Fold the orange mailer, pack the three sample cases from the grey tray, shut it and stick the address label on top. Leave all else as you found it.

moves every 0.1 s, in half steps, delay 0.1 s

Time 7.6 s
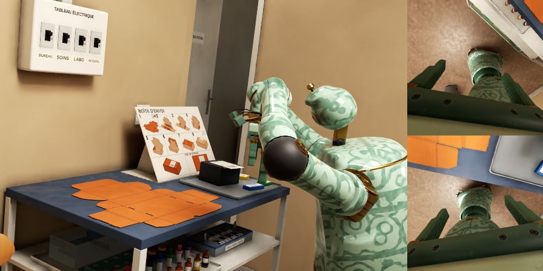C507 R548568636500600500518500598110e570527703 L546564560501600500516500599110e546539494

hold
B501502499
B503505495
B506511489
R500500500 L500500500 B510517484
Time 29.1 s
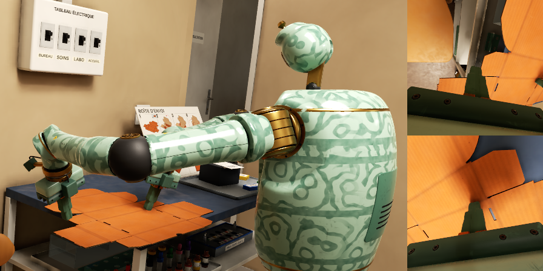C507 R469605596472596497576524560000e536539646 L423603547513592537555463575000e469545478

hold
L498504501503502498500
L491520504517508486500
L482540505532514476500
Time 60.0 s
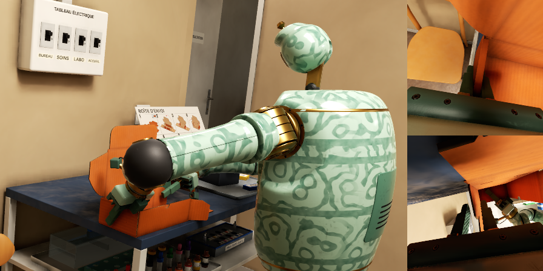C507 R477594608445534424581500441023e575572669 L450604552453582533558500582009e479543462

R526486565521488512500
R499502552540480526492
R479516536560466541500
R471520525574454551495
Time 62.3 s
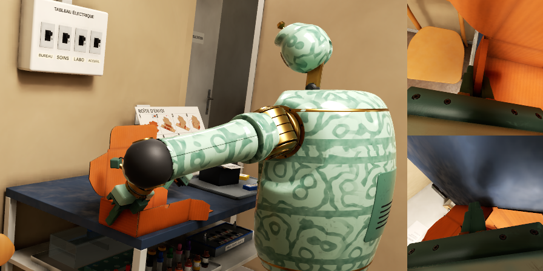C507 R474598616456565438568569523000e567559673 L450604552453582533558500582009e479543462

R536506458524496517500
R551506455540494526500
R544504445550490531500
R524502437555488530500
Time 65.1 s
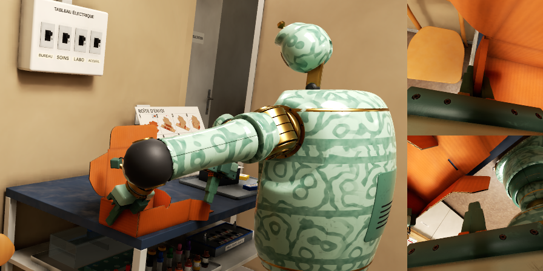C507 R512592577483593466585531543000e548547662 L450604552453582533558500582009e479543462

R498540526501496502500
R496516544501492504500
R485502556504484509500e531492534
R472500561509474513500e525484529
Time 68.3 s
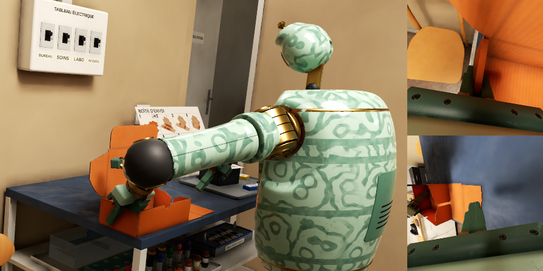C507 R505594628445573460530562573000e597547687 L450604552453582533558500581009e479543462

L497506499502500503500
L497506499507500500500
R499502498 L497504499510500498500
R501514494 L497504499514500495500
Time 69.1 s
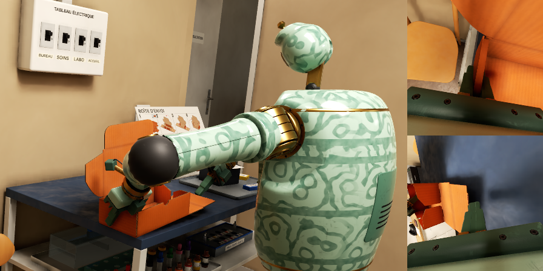C507 R505598625445574460530561573000e595550686 L450604551459581542558488581009e481541459

R486502480 L499502498504500499500
R484500484
R485498486
R485488481
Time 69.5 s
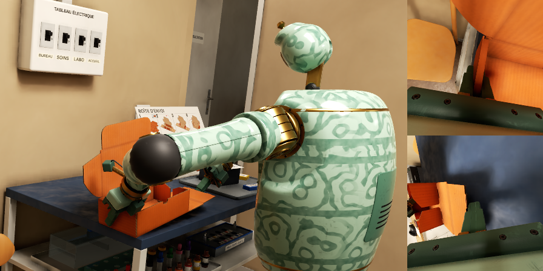C507 R502599622445574461530561573000e591551685 L450604551460581543557485581009e482540458

R482476478
R479456470 L502504503499500506500
R477444467498500501511 L503504508496502508500
R474450462 L503504508494502509500
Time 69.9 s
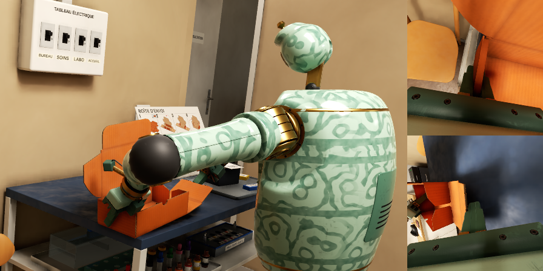C507 R499592617445574461530561573000e586550684 L449604550458581540557489582009e482540458

R468464461500500500533 L502504506494502509500
R463476457 L502506506492502510500
R458482454500500500526 L501506504492500510500
R456490450
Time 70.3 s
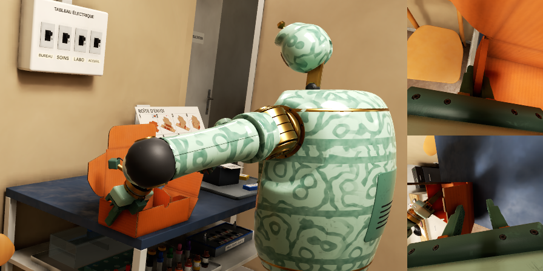C507 R492585608445574460530562573058e576548681 L450604551454582534558498581009e480542461

R455496446
R457504445502500503500
R458512446505500504500
R464522452511502505500
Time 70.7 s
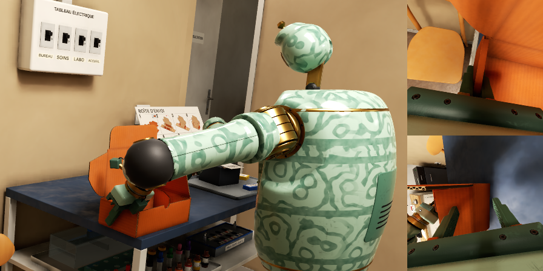C507 R483585597444574461530561573066e563548674 L450604551454582534558500581009e479543462

R472526459519504504492
R486524473537512494500 L499506503501500504500
R498520487550520485493
R504520495555524481500e414408414
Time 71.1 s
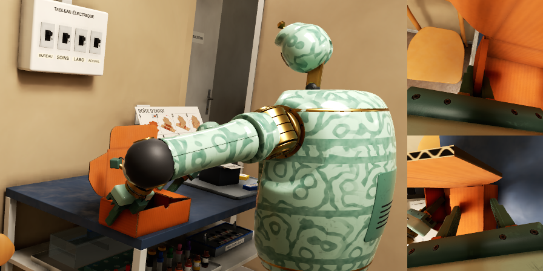C507 R478590591444580479535546582052e550546664 L450604551454582533559500581009e479543462

R507526500554524480489e420406399
R511540505548524479500e436422394
R512554504540522480493e452460399
R510550508527514486495
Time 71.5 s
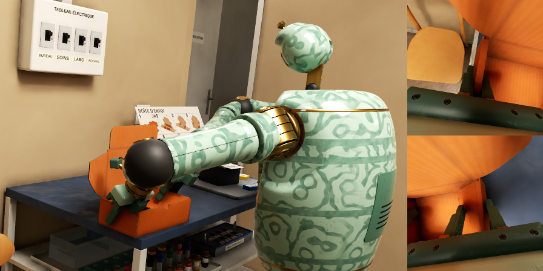C507 R480596591455587519554510583035e535528645 L450604551454582533559500581009e479543462

R508538509512506492496
R510516515
R514506517501502497486
R514502520
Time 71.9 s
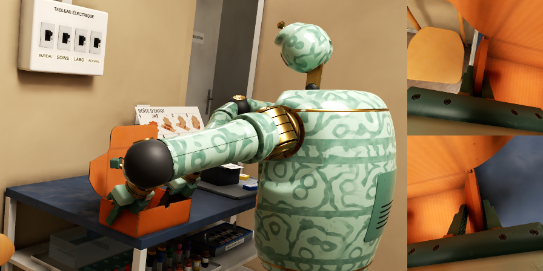C507 R481602592459587528558501582026e531528637 L450604552454582534559500581009e479543462

R513500518501500497490
R507498514502500499485
R503498508503500498492
R501498502503500498495
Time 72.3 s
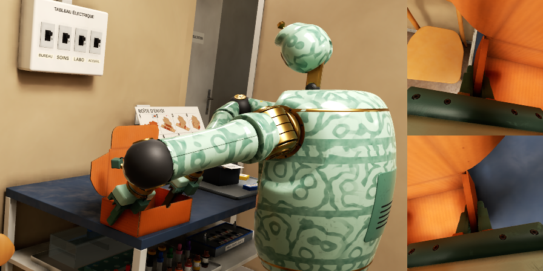C507 R483601594460587528558501581010e533527640 L451604552454582534558499581009e479543462

R500498500502500499495
R502498499500498500495
hold
hold
R500498500502498506507
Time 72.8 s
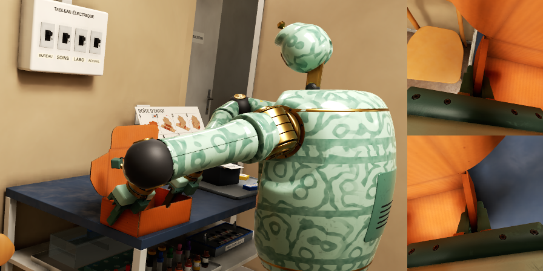C507 R483601594461587529559499581009e532527638 L451604552454582534558499581009e479543462

R499500498505498511500
R501504497509498513500
R501510497509496513500
R502516496507496510507
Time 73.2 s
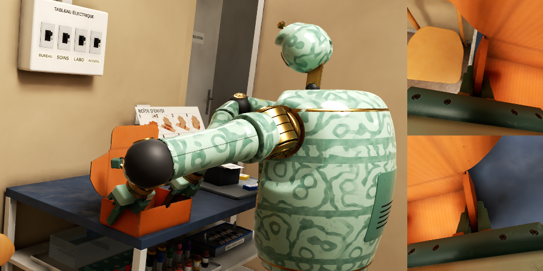C507 R482601594456583533560500580010e532526637 L451604552454582534559499581009e479543462

R504522495503496505500
R503518498
hold
hold
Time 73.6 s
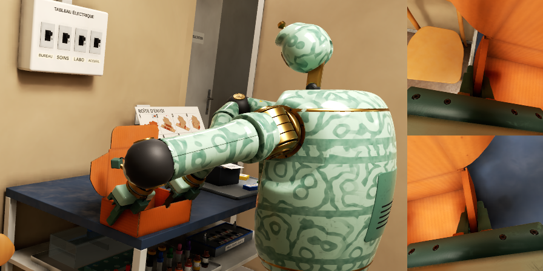C507 R482602594454582535560500580010e531526635 L451604552454582534559500581009e479543462

R503510498501496502516
R505502494501496502518
R521472478502498503500
R537438462
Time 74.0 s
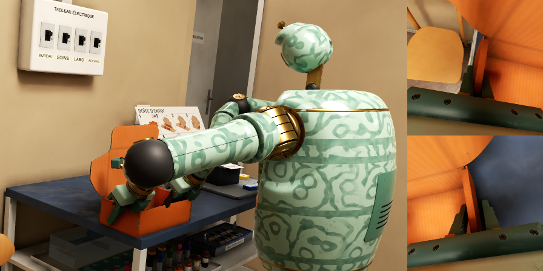C507 R483602593454582534559500581028e531526635 L451604552454582534559500581009e479543462

R548416464e503440491 L496502498
R557414487499500498500 L497500502
R563428539491500487500 L498498521501500504500
R564444589484500477500 L501500543
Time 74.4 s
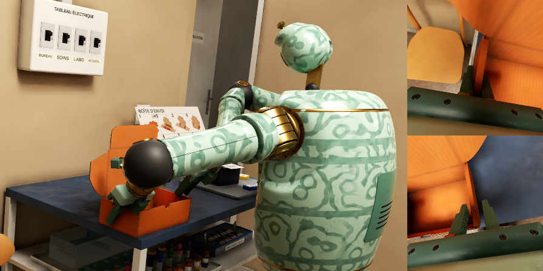C507 R494586588453582533558500581028e532516634 L450604552453582534558500581009e479543462

R557464621482502478500e584490646 L502500567501498502500
R544478627483506483497 L503500578
R538486629485514486500 L504500583501496502500
R536490633486520490497 L505500581
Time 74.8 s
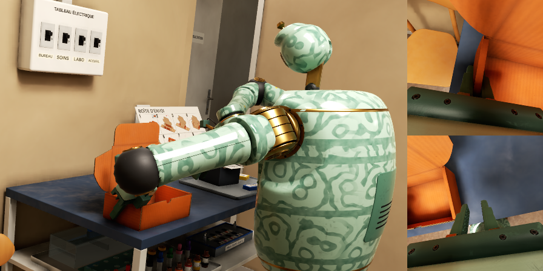C507 R505579612466591523561502580025e547512661 L450604565453582533557500582009e473550473

R536492636485524493500 L505500581e476526588
R534494637485528496497 L505500581502498503500e480522584
R533494635485532496500 L505502581e484520586
R535496631485534496500 L505502581501498502500e492520586
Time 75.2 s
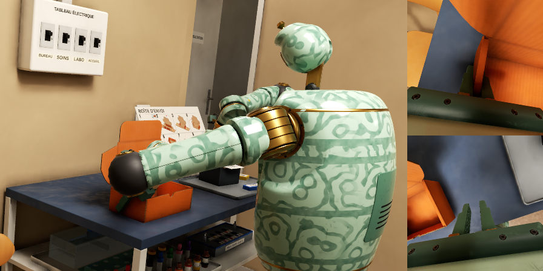C507 R512578640474595518574508567019e572514680 L452604582452582532556500583009e467555490

R535496627485536496500 L503502581
R542498624487538495504 L504502580502496503500
R558500623485546493500 L505502570
R578500626484554494511 L503502557502498503517
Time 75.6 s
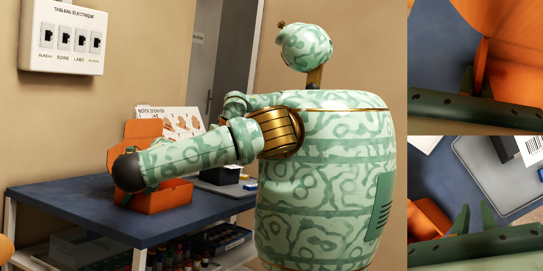C507 R520577666481597513589512544023e594517688 L453604599452582531555500584009e466559508

R599502629484564494500 L500502532
R615502627484570491511 L504498509
R628502621486576490500 L519480492
R630502614488576489510 L536456482
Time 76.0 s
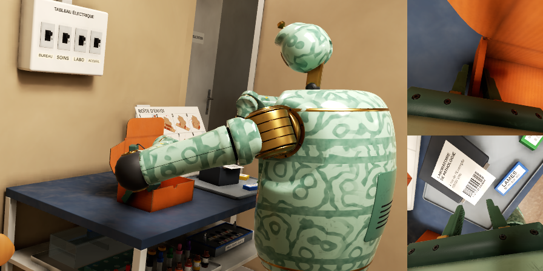C507 R541577693489599506599511498044e616521689 L454603605451581531554500584026e467560516

R627502602490572490500 L545432474
R616502590492564491506 L544424469498500501503e484460494
R593504572494552492500 L529432468
R570510551497540492500 L510444469496504501500
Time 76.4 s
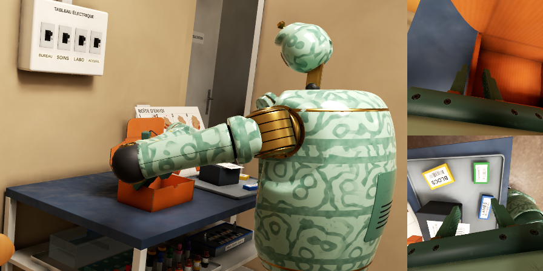C507 R566578713497600501587503450060e633525685 L463590600450581532555500584029e465555514

R539524529501524494500 L493454469492512498500
R518538512 L484456467483522497503
R504554502 L478462469478534496500
R500562500 L471464469472544495500
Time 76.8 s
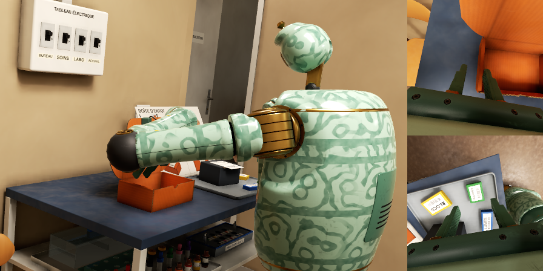C507 R573584719499600500579500438060e636527683 L461580593455584531564506577032e462547510

R499544498500500500500 L463466467467556494500
L454470466465566492504
L442474465467576491500
L430476466468586488500e500492493
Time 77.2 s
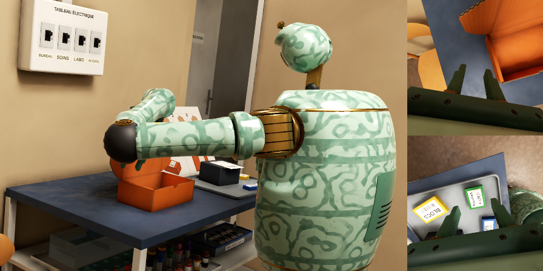C507 R573592719500600500579500438060e636528684 L453574587472592526590516541036e461541503

R500500500 L417480468468598486500e497498514
L410486468474604484504
L410490472483596483500
L422494479490578485500
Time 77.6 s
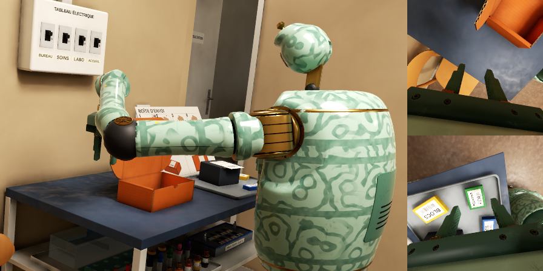C507 R573592719500600500579500438060e636529684 L435570580499598518595506470040e461540504

L454498486494548492500
L484500494
L499500498499502503500
hold
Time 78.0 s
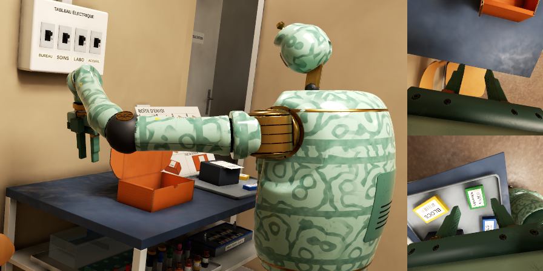C507 R573592719500600500579500438060e636529684 L427570578510598514583499444040e460538512

R502504499 L499500498
R502530499
R503554498
R503558498
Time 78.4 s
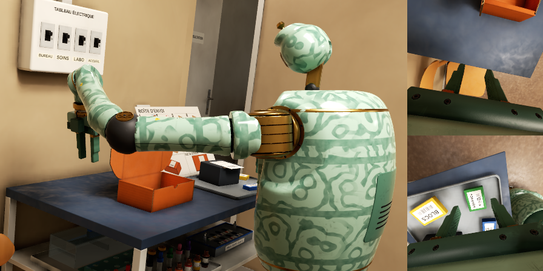C507 R573596719500600500579500438060e636529684 L427570578510599514583500444040e460538512

R503544498
R501524497
hold
hold
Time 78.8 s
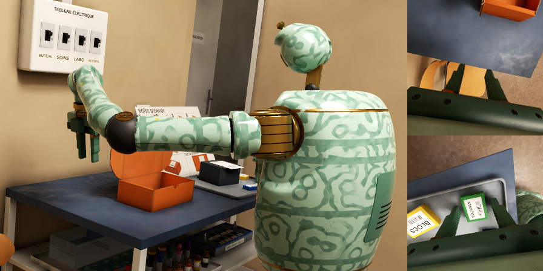C507 R573604718500600500579500438060e634531684 L427570578510599514583500444040e460538512

R500498500500498500475
hold
R500498500500500500500
hold
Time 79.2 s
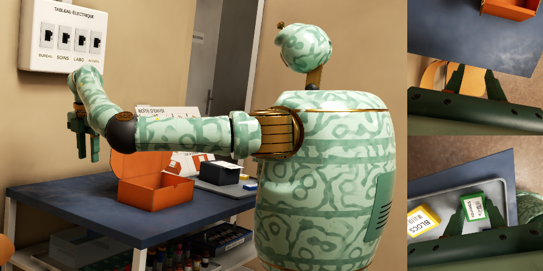C507 R573604719500600500579500439041e634531684 L427570578510599514583500444040e460538512

hold
R502500499500500500492
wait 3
R500462500
R500422500
R500384500
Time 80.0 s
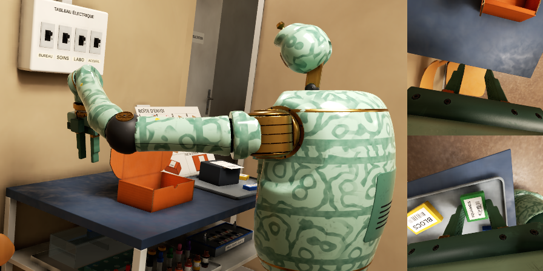C507 R573599719500600500579500439041e635530684 L427570578510599514583500444040e460538512

R499372498
R490404490499496498500
R478456479499490498500e489486505
R456488458499480498500e478486510
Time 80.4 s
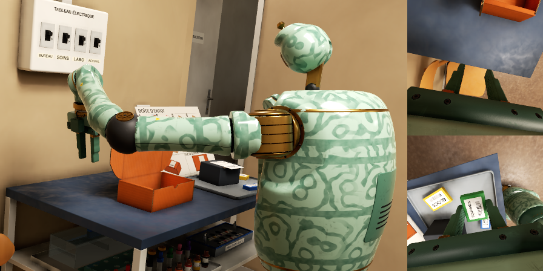C507 R572578717500600500580500440041e637527683 L427570578510599514583500444040e460538512

R433494435500470500500e466484514
R411496411500460500500e449484518
R394496393498454501500e429480520
R384498381498448501500
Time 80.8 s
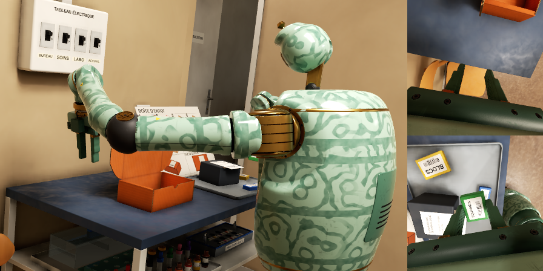C507 R557578702501600501592500461041e629524686 L427570578510599514583500444040e461538512

R376498374498446501500
R375498372497444502500
R375498375497444502500
R381498381498446504500
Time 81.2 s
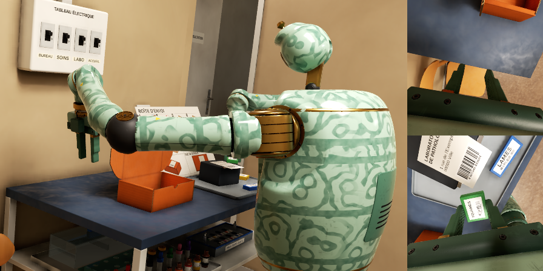C507 R532577677501600500600499499041e606520689 L427570578510599514583500444040e461538512

R389500385499450503500
R397500394498454501500
R400502399498456501500
R401504403498456504500
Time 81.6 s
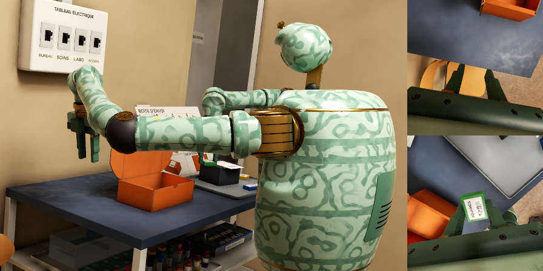C507 R510577654501600501594499533041e578518684 L427570578510599514583500444040e461538512

R401506403498456504500
R403508402498456501500
R402508400499456503500
R402510400499456503500
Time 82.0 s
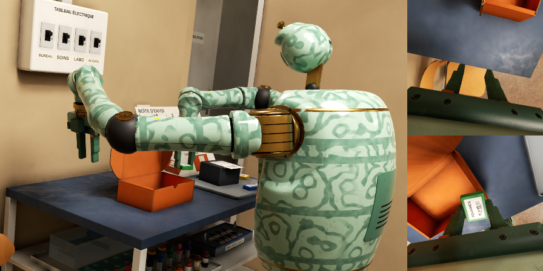C507 R490579634501600500579499561041e555518670 L427570578509599514583500444040e461538512

R405510405499458503500
R417510416499462503500
R434508434499470503500
R461504461499482503500
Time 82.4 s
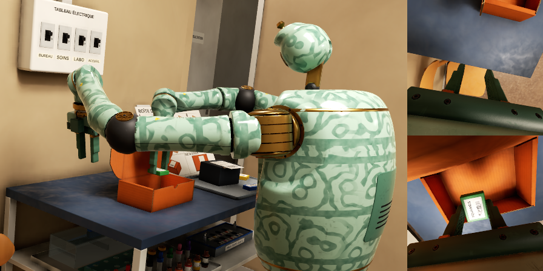C507 R471581615501600500559499581041e537520648 L427570578510599514583500444040e461538512

hold
hold
hold
hold
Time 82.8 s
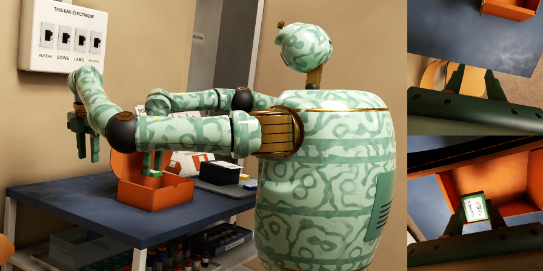C507 R468582612500600500554500584041e534521642 L427570578510599514583500444040e461538512

hold
R500542500
R502582499
R502594499
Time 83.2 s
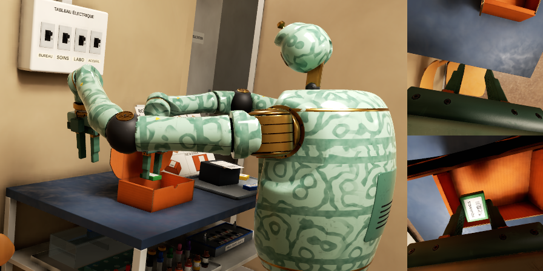C507 R468587612500600500555500584041e534522641 L427570578510599514583500444040e461538512

R500580500
R502558499
R503536498
R502516499
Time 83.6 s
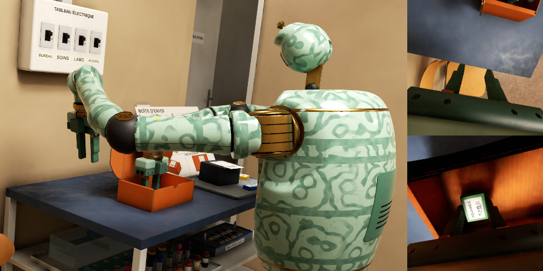C507 R468602612500600500555500584041e533533640 L427570578510599514583500444040e461538512

R500504500500500500510
R501500502500500500508
hold
hold
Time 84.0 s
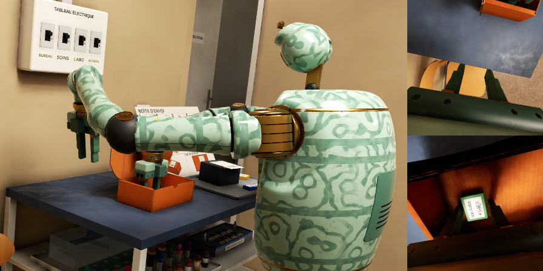C507 R468604613500600500555500584049e533534640 L427570578510599514583500444040e461538512

hold
hold
R500456500
R500412500
R500392500
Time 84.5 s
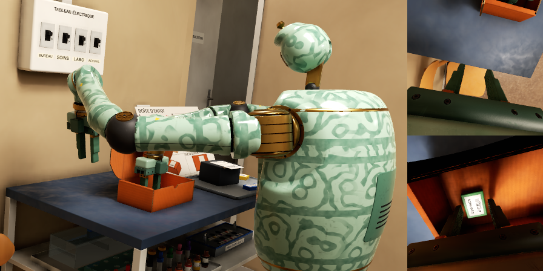C507 R468598613500600500555500584049e533532640 L427570578510599514583500444040e461538512

R504402502500502500500
R515432511500508500500e509464520
R531464527500518500500
R554482550499530498500
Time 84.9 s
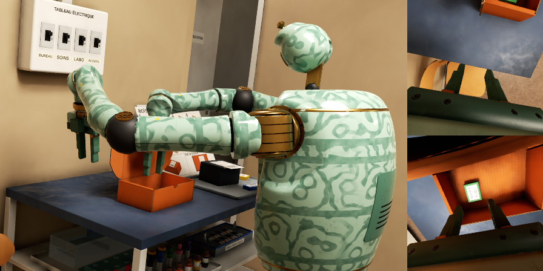C507 R470581614499600500558500582049e535520643 L427570577510599514583500444040e461538512

R576484571499544498500
R600486589500556500500
R613490599502562499500
R621492608501568497500
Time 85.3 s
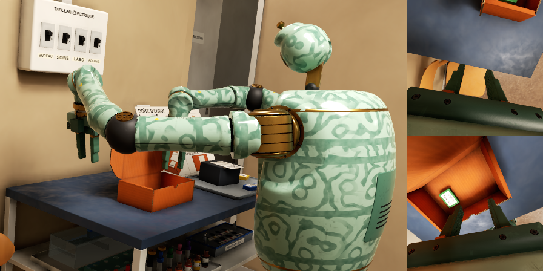C507 R486578629499600500581501558049e547518662 L427570578510599514583500444040e461538512

R626494612499570498500e632508596
R625496610499570498500
R623498607501568497500
R617498602501566497500
